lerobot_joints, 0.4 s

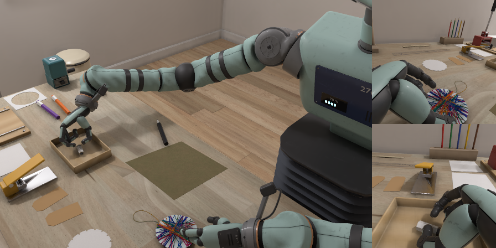R joints 37 57 14 66 106 -74 28, 634 -487 22, 19 65 -73, 96 -28 0, 8, tips 16 24 91, 17 52 92, 5 38 53. L joints 93 49 -86 97 30 -12 124, 590 -64 52, -17 -80 -57, -96 26 -8, 35, tips 12 -7 105, 13 -72 105, 6 -37 62. Torso joints 101. Camera 900 240 603, -55 -60 -57, -74 67 1
{"right_j1.pos": 36.9, "right_j2.pos": 57.0, "right_j3.pos": 14.0, "right_j4.pos": 65.9, "right_j5.pos": 106.3, "right_j6.pos": -74.1, "right_j7.pos": 28.3, "right_grip.pos": 11, "right_thumb_x.pos": 15.9, "right_thumb_y.pos": 23.9, "right_thumb_z.pos": 90.8, "right_index_x.pos": 17.1, "right_index_y.pos": 51.6, "right_index_z.pos": 91.7, "right_middle_x.pos": 5.4, "right_middle_y.pos": 38.3, "right_middle_z.pos": 52.8, "left_j1.pos": 93.3, "left_j2.pos": 48.7, "left_j3.pos": -86.2, "left_j4.pos": 97.4, "left_j5.pos": 30.4, "left_j6.pos": -12.2, "left_j7.pos": 124.3, "left_grip.pos": 43, "left_thumb_x.pos": 12.5, "left_thumb_y.pos": -6.8, "left_thumb_z.pos": 104.6, "left_index_x.pos": 13.2, "left_index_y.pos": -71.5, "left_index_z.pos": 105.0, "left_middle_x.pos": 5.7, "left_middle_y.pos": -37.0, "left_middle_z.pos": 62.1, "t1.pos": 101.4}

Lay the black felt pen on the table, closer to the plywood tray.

{"right_j1.pos": 20.6, "right_j2.pos": 61.6, "right_j3.pos": 22.5, "right_j4.pos": 86.1, "right_j5.pos": 105.8, "right_j6.pos": -73.5, "right_j7.pos": 41.3, "right_grip.pos": 17, "right_thumb_x.pos": 14.9, "right_thumb_y.pos": 20.9, "right_thumb_z.pos": 90.8, "right_index_x.pos": 15.1, "right_index_y.pos": 57.6, "right_index_z.pos": 91.7, "right_middle_x.pos": 5.4, "right_middle_y.pos": 37.0, "right_middle_z.pos": 61.6, "left_j1.pos": 93.4, "left_j2.pos": 48.8, "left_j3.pos": -86.2, "left_j4.pos": 97.5, "left_j5.pos": 30.4, "left_j6.pos": -12.2, "left_j7.pos": 124.3, "left_grip.pos": 43, "left_thumb_x.pos": 12.4, "left_thumb_y.pos": -7.2, "left_thumb_z.pos": 104.7, "left_index_x.pos": 13.3, "left_index_y.pos": -71.9, "left_index_z.pos": 105.3, "left_middle_x.pos": 5.7, "left_middle_y.pos": -36.9, "left_middle_z.pos": 61.3, "t1.pos": 100.9}
